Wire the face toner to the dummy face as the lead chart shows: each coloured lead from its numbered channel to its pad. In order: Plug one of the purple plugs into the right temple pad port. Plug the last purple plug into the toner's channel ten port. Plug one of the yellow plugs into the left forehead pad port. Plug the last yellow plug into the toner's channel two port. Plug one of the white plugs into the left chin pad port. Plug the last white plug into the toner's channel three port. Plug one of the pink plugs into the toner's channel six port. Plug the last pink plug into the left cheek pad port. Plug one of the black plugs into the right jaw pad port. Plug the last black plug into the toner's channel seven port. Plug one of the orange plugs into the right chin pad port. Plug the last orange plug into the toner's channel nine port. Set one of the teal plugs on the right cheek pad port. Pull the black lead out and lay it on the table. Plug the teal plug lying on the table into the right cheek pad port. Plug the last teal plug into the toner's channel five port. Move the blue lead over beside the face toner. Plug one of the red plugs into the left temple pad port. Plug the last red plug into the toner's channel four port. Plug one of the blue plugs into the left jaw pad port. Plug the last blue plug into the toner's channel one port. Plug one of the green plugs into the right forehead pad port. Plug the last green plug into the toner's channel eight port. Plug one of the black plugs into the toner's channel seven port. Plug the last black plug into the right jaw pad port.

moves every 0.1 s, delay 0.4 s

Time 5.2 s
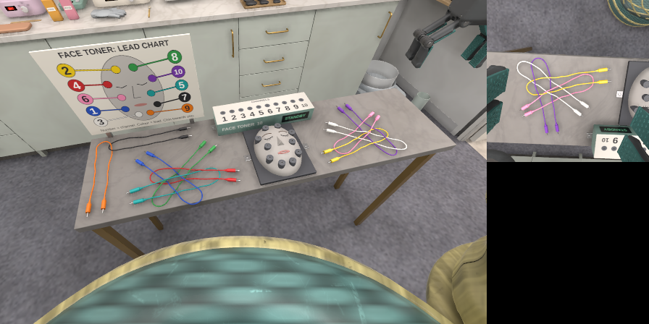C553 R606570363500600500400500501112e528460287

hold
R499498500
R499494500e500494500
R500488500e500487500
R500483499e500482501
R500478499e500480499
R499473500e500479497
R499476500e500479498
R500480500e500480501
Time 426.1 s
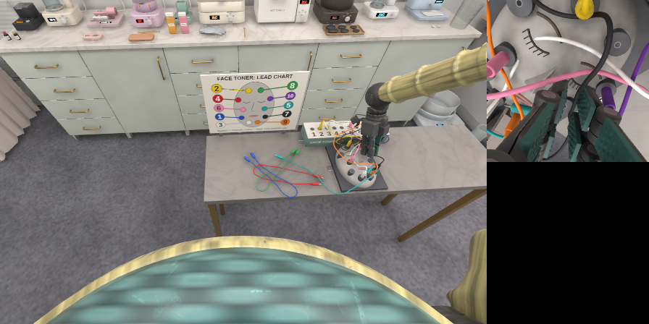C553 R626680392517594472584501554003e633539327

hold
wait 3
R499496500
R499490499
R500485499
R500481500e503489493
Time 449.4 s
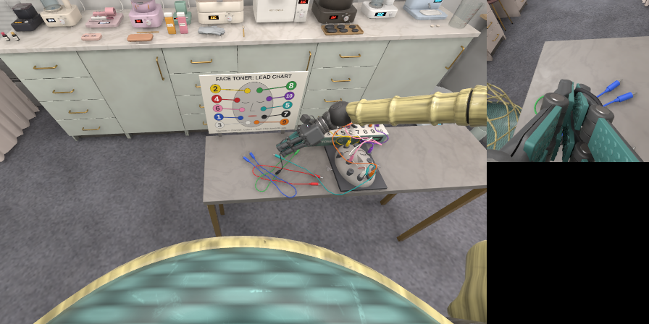C553 R537669385420556480502536593003e646569321

R517487515e501496499
R515492513
R511495508
R505497504
R501498501
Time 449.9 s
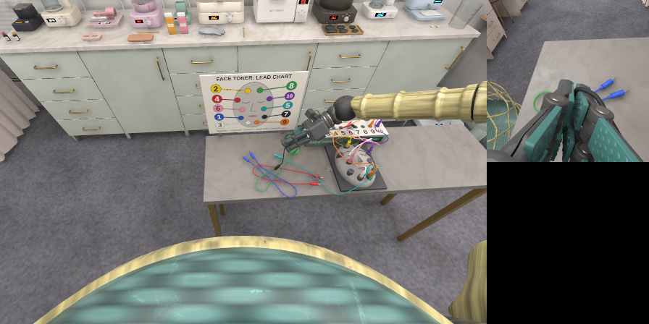C553 R542666390420557480501535594003e647568321

hold
hold
hold
Re496492503
Re490482508
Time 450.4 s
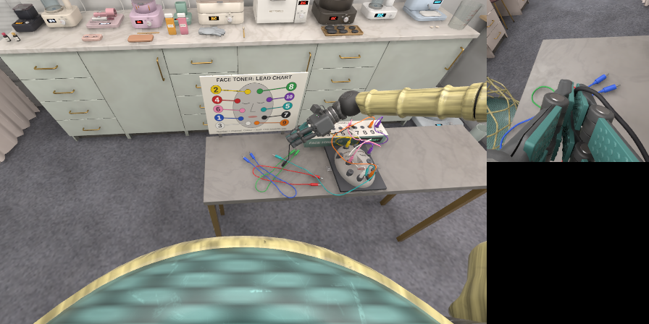C553 R546665393420557479501535594003e648568320

Re486477511
Re483472512
Re481473513
Re480475513
Re478475513
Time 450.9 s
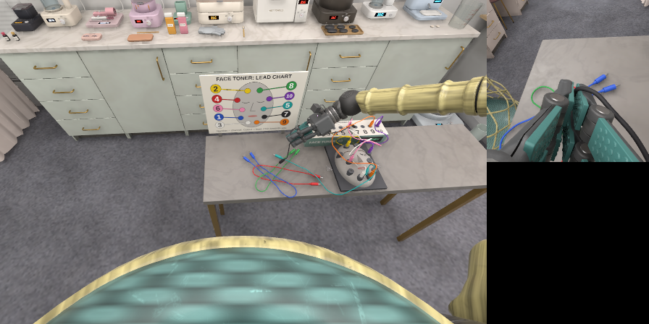C553 R546664393420557479501535594003e645561322

Re476476514
Re475475513
Re473475513
Re471478514
R499500500e469479514
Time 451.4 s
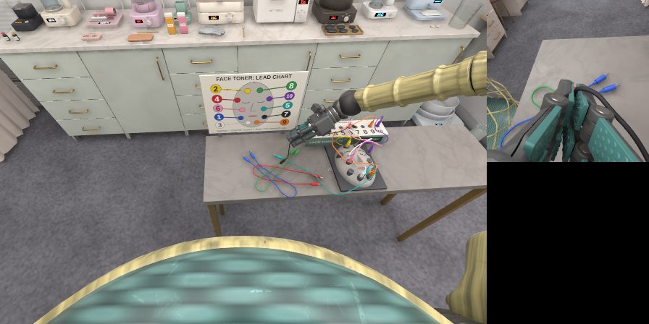C553 R546664393420557479501535594003e634547329

Re468481514
Re467482513
Re469486512
hold
hold
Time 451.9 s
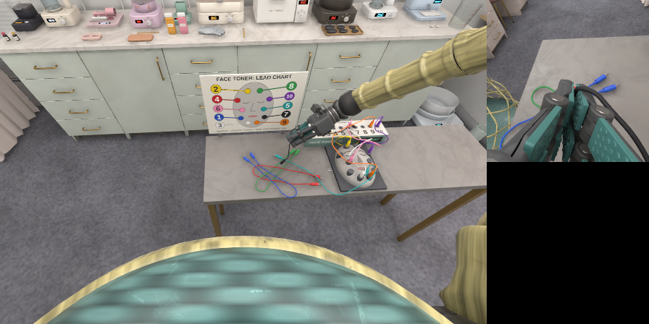C553 R546664393420557479501535594003e618536337

hold
R500495498507500500500
R500490497514501501500e519488484
R501487495516501501500e525488480
R501488495516501501500e528492479
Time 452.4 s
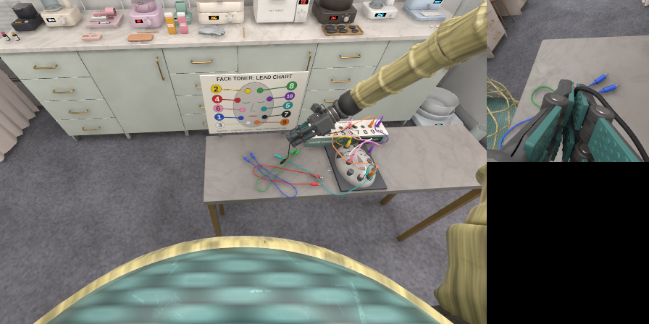C553 R546664393420557479501535594003e611532340

R501489496516501501500
R503489497514502501500
R510486502508507498500
R516485507503513495500
R515488508500517493500
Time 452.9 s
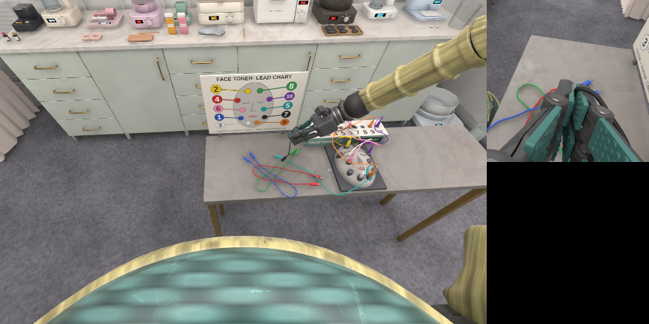C553 R547659391420559495502511599003e620527332

R512491508499518493500
R511493507498518494500
R510494506498518495500
R510493506498518495500
R510493506498518495500
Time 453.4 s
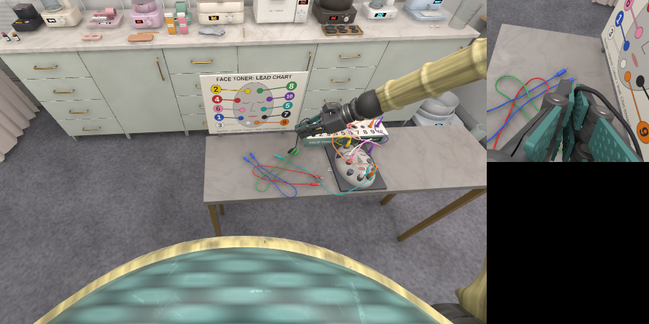C553 R554652394427566520526500597003e631519318

R510494506497518495500
R510495507497518496500
R510494507497518496500
R511494507497518496500
R511494507497518496500
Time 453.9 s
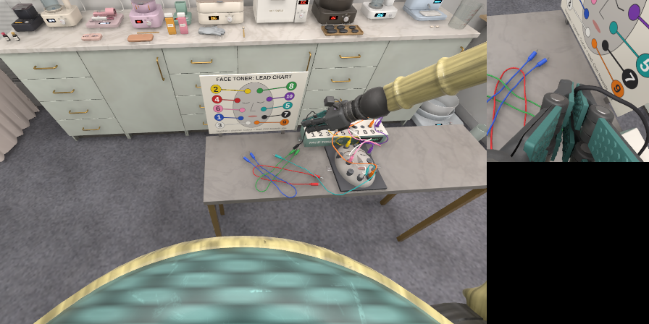C553 R560649397444573539557500582003e634514312

R511494507496518496500
R510494507496518497500
R510495507496518497500
R512495507496518497500
R512494507495519498500
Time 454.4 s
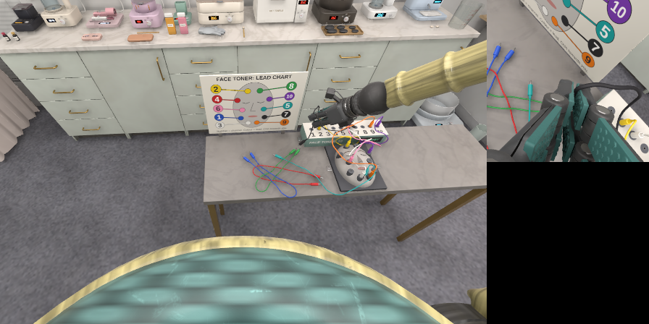C553 R566646401464579550581500558003e636512308

R512494507495519498500
R511494507496518498500
R512494507497518499500
R513494506498519499500
R514494506498519499500e492496503
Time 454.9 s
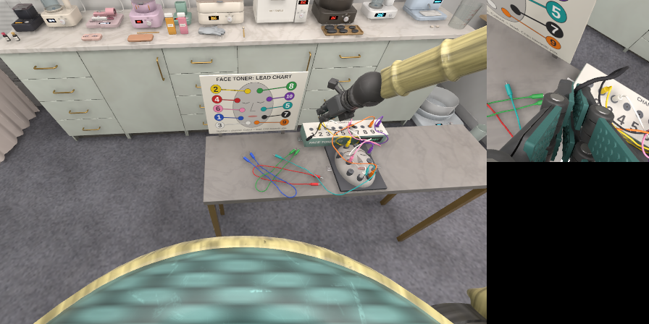C553 R573643405485584552596501526003e631507309

R513494506499519499500e492496503
R512494505500519500500e493497503
R513493505500519500500e494497504
R513493505500518499500
R513494505500518499500
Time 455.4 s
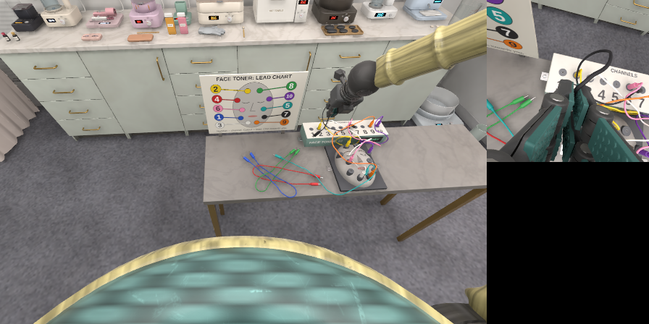C553 R580640408504587550600500491003e627505311

R513494505500519500500
R513493505500519500500
R514492505500519499500
R515492505500518499500
R517490506500517500500
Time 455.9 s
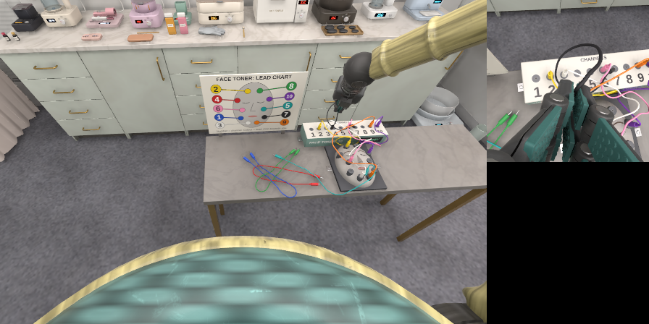C553 R588637411521587545590501457003e624504313

R518489507500515500500
R515487507500509499500
R511487505500505499500
R506491502
hold
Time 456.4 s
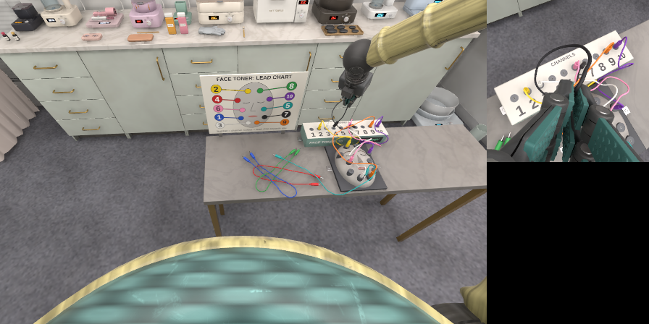C553 R597632414534587536571501430003e621502315

hold
hold
hold
R499499500
hold
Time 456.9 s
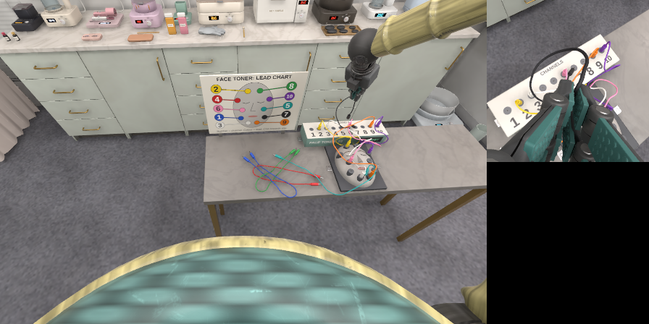C553 R601628416537586534568500427003e621502314

hold
hold
hold
hold
hold
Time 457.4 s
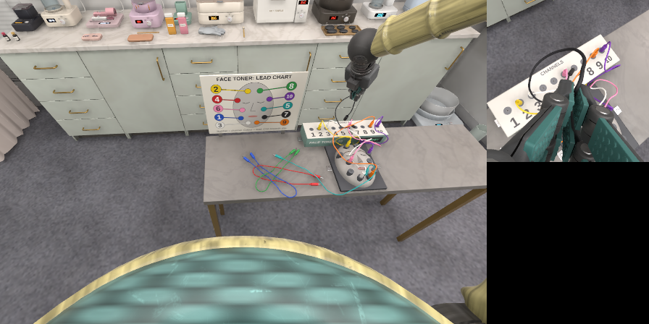C553 R600628416537586534568500427003e621502314

hold
hold
hold
hold
hold
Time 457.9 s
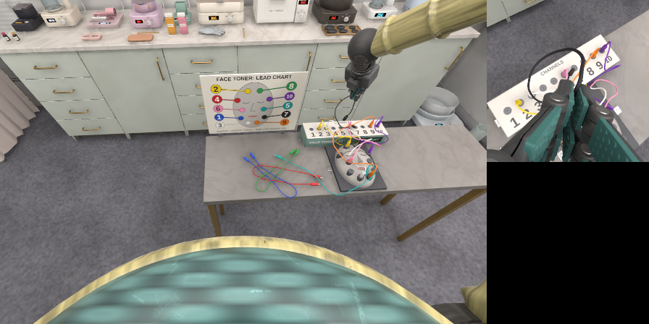C553 R600628416537586534568500427003e621502314

hold
hold
hold
R498498499
R492489496
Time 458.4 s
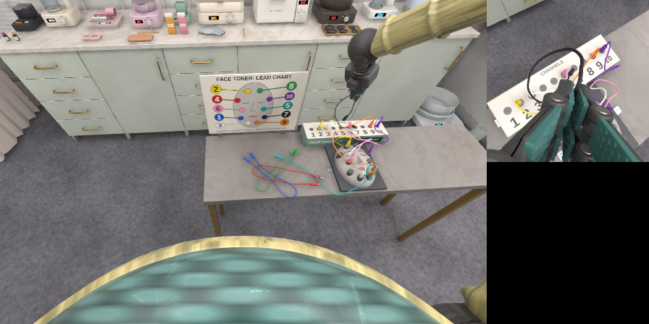C553 R600628416537586534568500427003e621502314

R483479491
R474468487
R469461484
R467459483
R468460484
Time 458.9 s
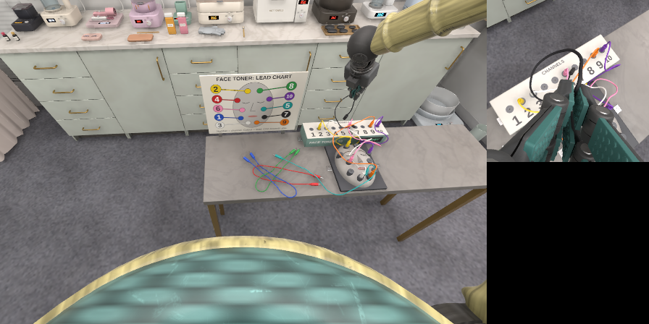C553 R597624414536586535568500427003e620499311

R473466487
R480474490
R488486494
hold
hold
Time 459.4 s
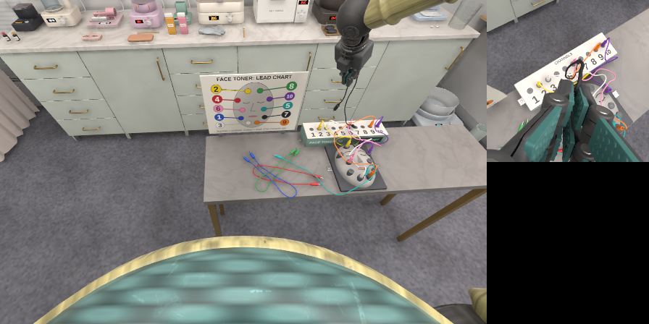C553 R581603406537586535568500427003e614486303

hold
hold
R496492498
R494487497
R495489497
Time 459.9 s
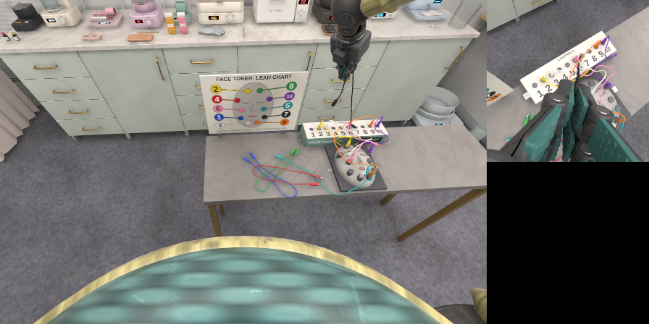C553 R578600404536587534568500427003e613485301

hold
hold
hold
hold
hold
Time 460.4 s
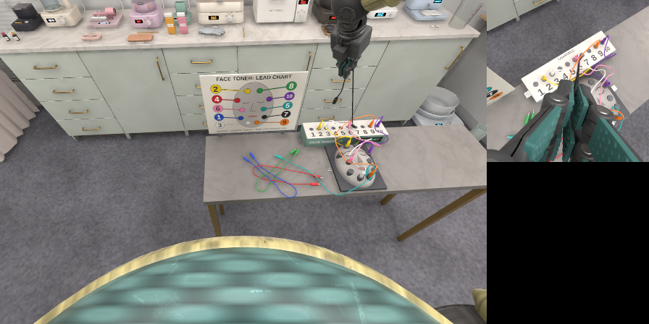C553 R577597404536587534568500427003e613484300

hold
hold
hold
hold
hold
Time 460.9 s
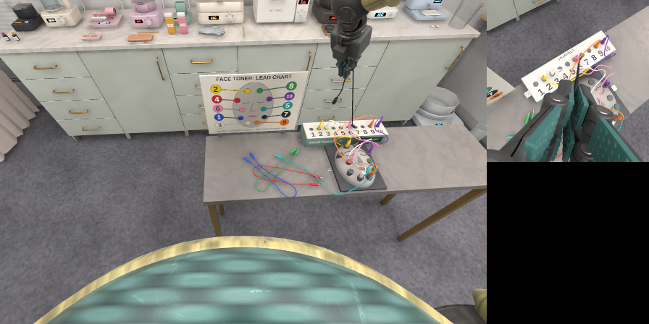C553 R577597404536587534568500427003e613484300

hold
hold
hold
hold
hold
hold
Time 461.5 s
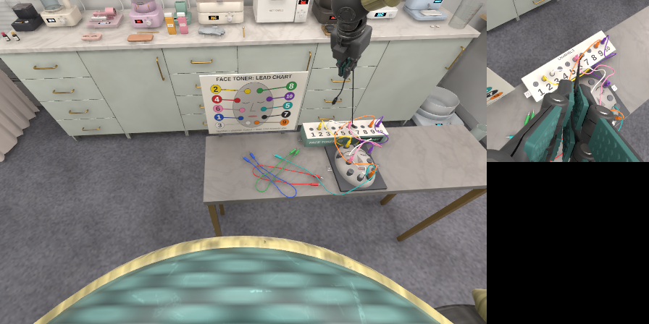C553 R577597404536587534568500427003e613484300

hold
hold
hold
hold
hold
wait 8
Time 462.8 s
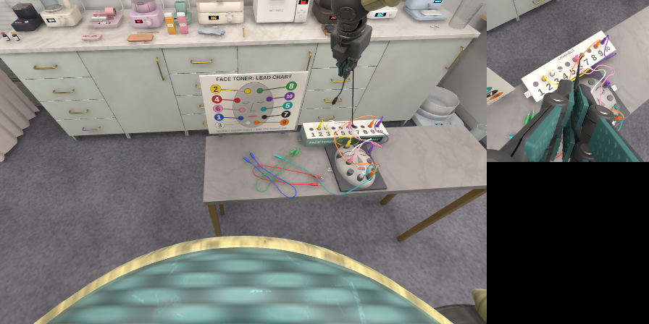C553 R577597404536587534568500427003e613484300

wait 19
R498497499
R504500502
R511503506
R521502510
R531500514
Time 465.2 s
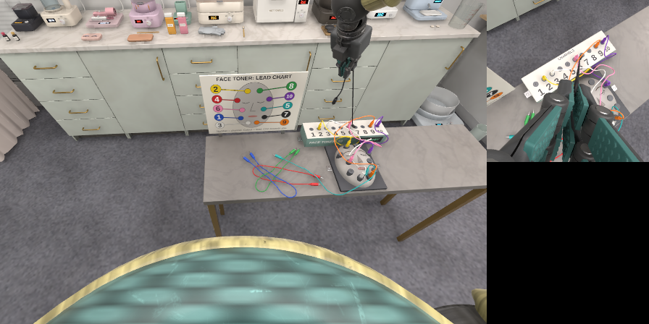C553 R577598404536587534568500427003e613484300

R538496518
R540492519
R540489519
R541489519
R542491520
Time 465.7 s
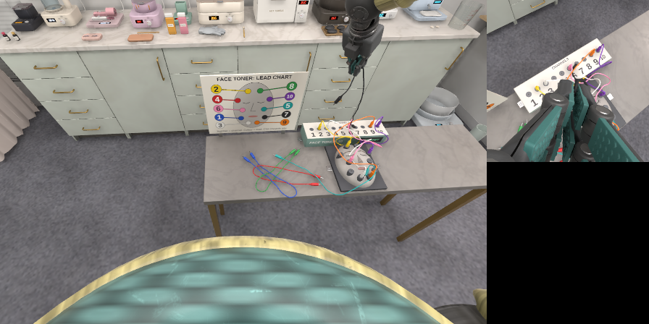C553 R591598410536587534568500427003e620488300

R544494521
R544498522
R544500522
R544502522
R543505521
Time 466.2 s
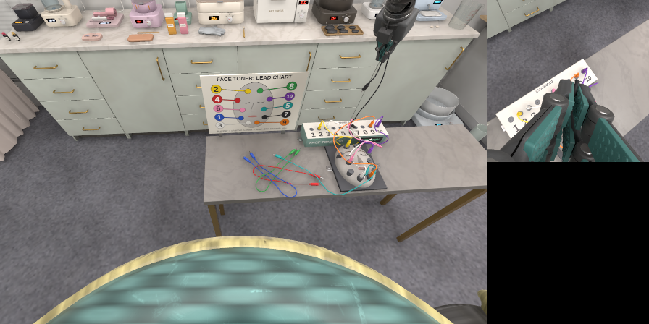C553 R614593421536587534568500427003e629495298

R541508521
R540511521
R537512520
R534511518
R529511515
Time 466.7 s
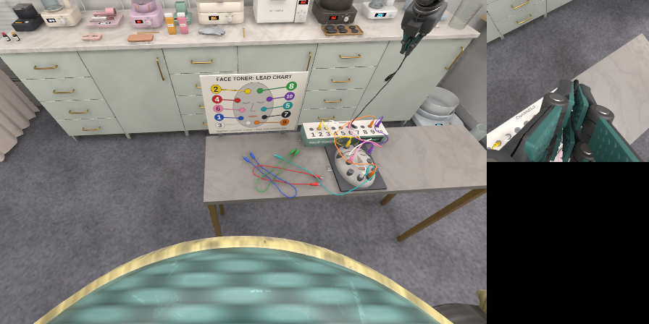C553 R639596432536587534568500427003e636505302

R525510512
R518507510
R512504507
R505501503
hold
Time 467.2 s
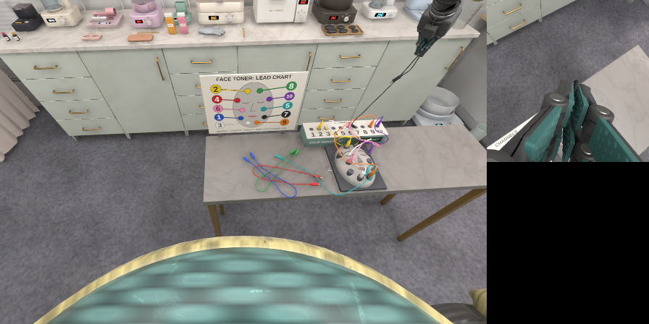C553 R657603441536587534568500427003e639515308

hold
R499498500
hold
R501496500
R505489501
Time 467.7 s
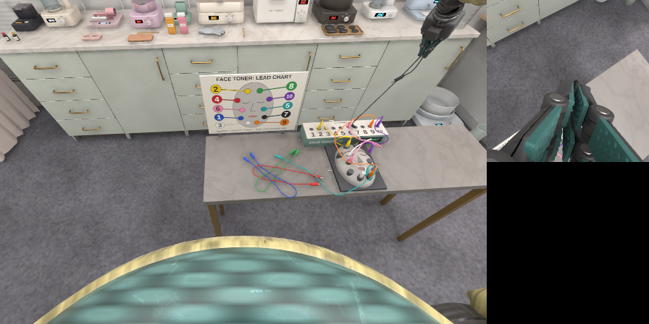C553 R661604443537587534568500427003e639518309

R506485502
R503489501
R501495500
hold
hold
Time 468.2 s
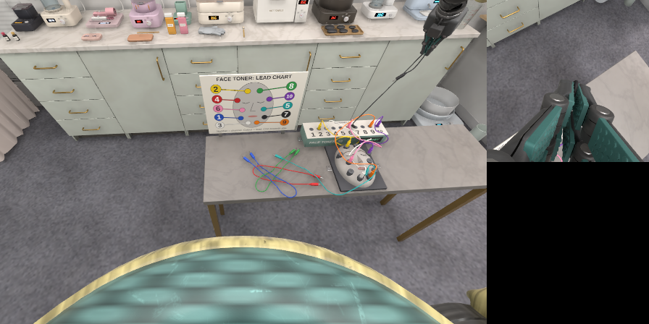C553 R662601444536587534568500427003e639518309

hold
R502491501
R505487502
R504489501
hold
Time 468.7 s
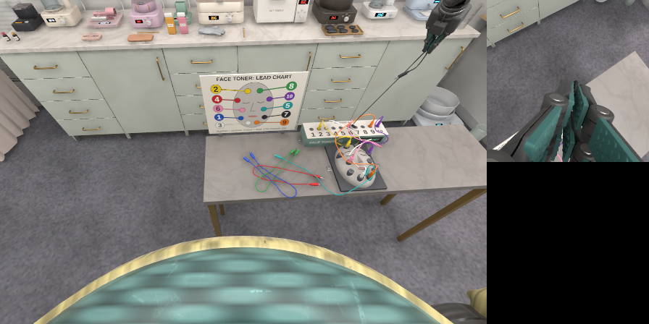C553 R663601444536587534568500427003e639518309

hold
hold
hold
R499500501
hold
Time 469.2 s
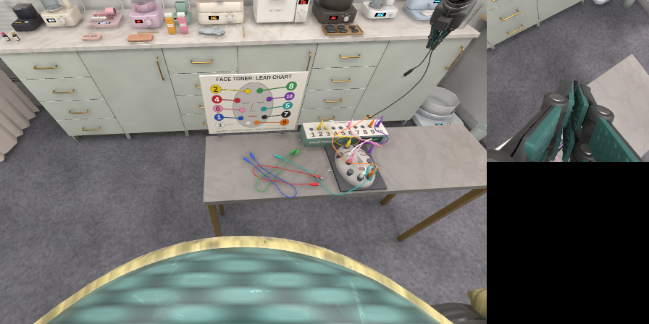C553 R664597444537587534568500427003e639517309

hold
hold
hold
hold
hold
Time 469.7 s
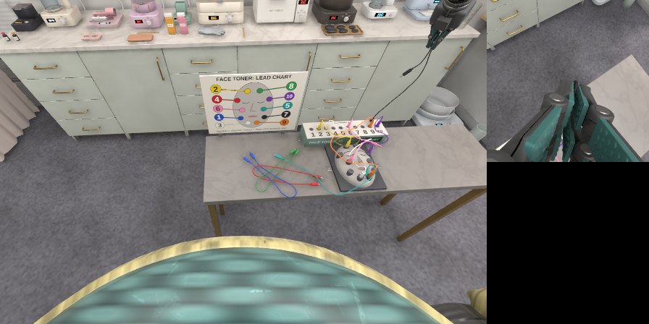C553 R664597445537586534568500427003e639517309

hold
hold
hold
hold
hold
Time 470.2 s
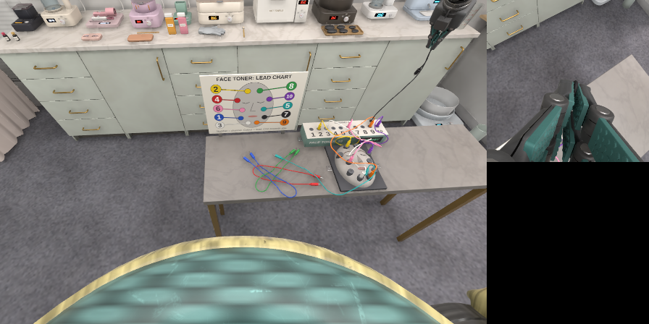C553 R664597445537586534568500427003e639517309

hold
hold
hold
hold
hold
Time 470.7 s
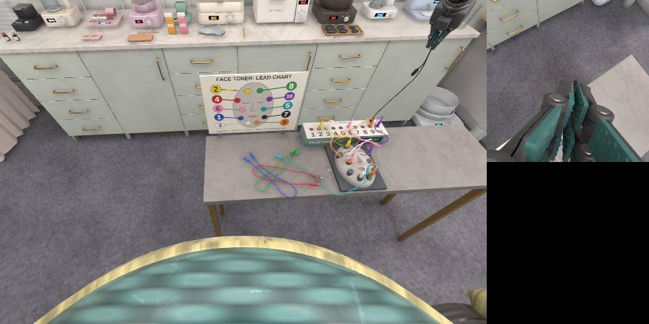C553 R664597445537586534568500427003e639517309

hold
R493497495
R487496491
R483494488
R480494485e498486490
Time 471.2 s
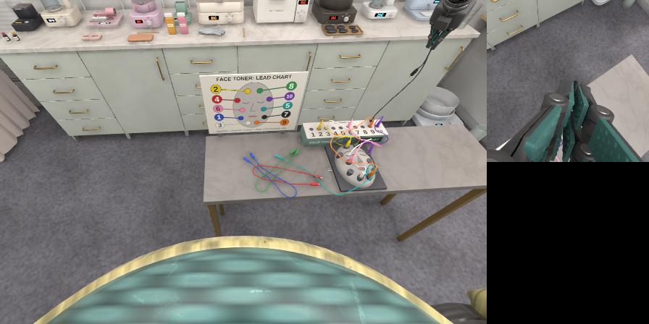C553 R664597445537586534568500427003e639517309

R477493484
R474492482
R472490480
R470486478
R470479477
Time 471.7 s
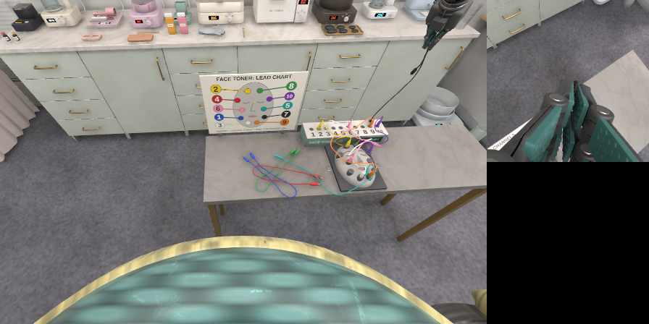C553 R655595438537586535568500427003e639510303

R471472478
R477465483
R485461487
R491461491
R494464494
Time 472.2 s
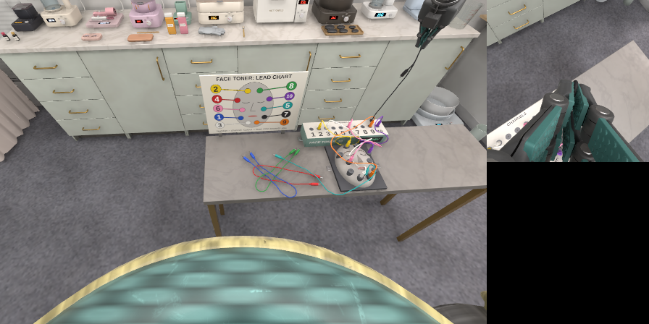C553 R639586427537586535568500427003e638500294

R495467496
R495471496
R496475496
R497479496
R497483498
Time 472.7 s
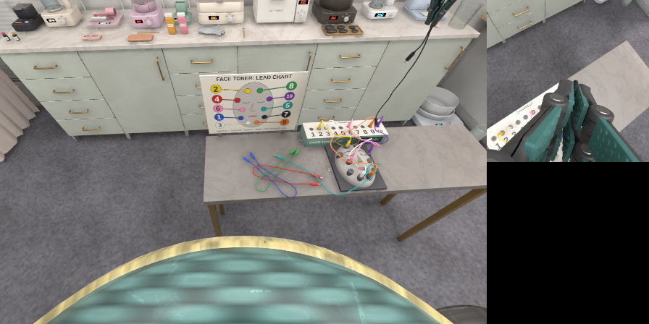C553 R635568423537586535568500427003e636494288

R497487498
R498493499
R499497500
hold
hold
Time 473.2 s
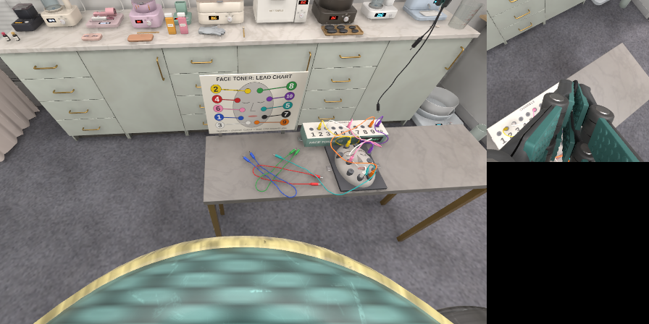C553 R633556421537587534568500427003e635491285

hold
hold
hold
hold
hold
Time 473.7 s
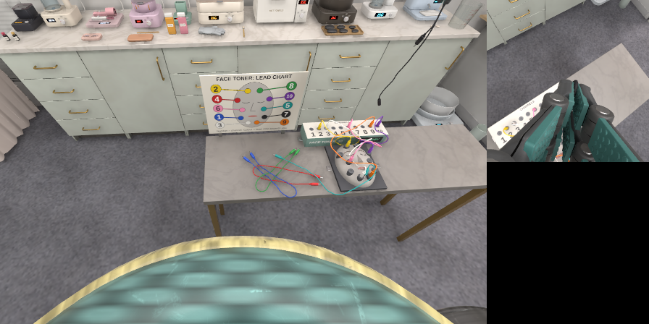C553 R633555421537587534568500427003e635490284

hold
hold
hold
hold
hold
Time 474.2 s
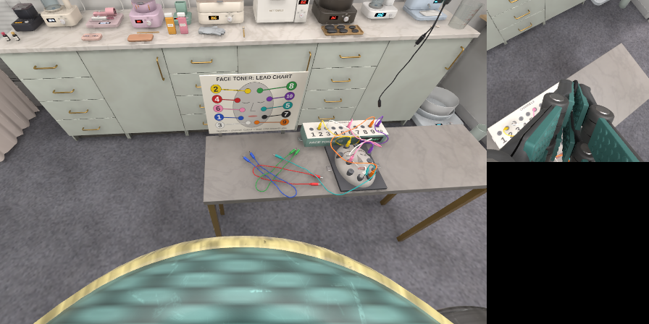C553 R633555421537586534568500427003e635490284

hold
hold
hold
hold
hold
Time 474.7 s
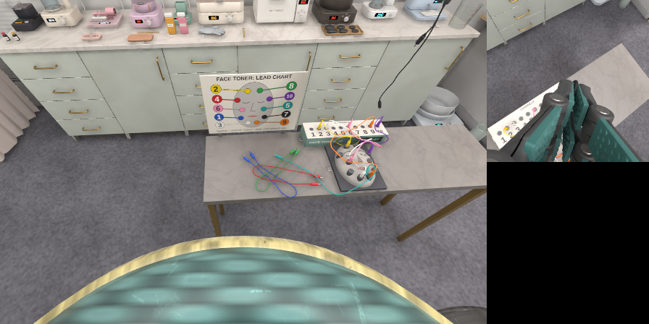C553 R633555421537586534568500427003e635490284

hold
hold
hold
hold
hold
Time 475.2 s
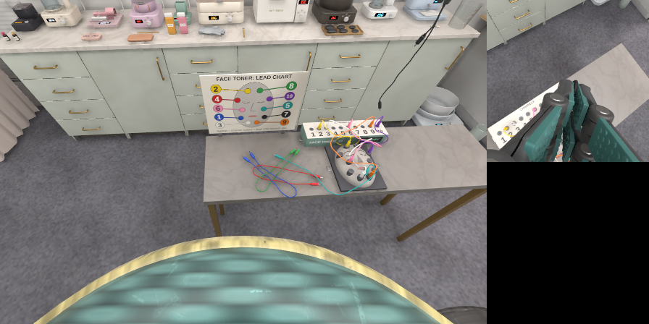C553 R633555421537586534568500427003e635490284

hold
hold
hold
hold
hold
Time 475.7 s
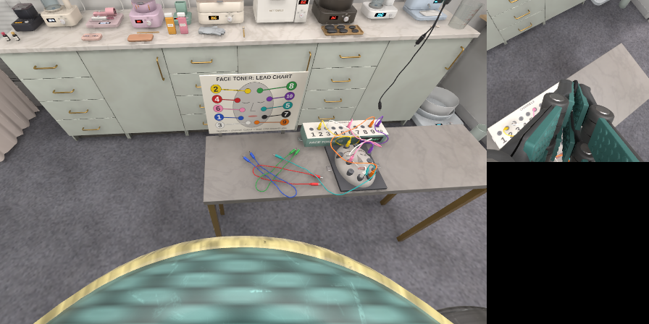C553 R633555421537586534568500427003e635490284

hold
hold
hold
R493499498500499500500
R486499497
